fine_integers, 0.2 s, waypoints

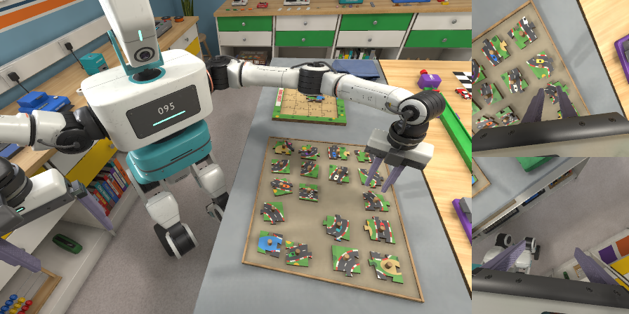R 341 -319 195, 0 0 -100, 0 -100 0, 128. L 600 390 63, -1 0 -100, 94 34 -1, 32. Base. Camera 726 -144 628, -60 36 -71, 58 81 -8
34142,-31877,19490,31404,6,10,12800,60043,39022,6313,-18049,-25636,86,3245,0,0,0

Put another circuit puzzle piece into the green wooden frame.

34200,-31792,19508,31417,6,0,12800,62266,37658,5513,-18316,-25539,-67,3245,-53,10,-3
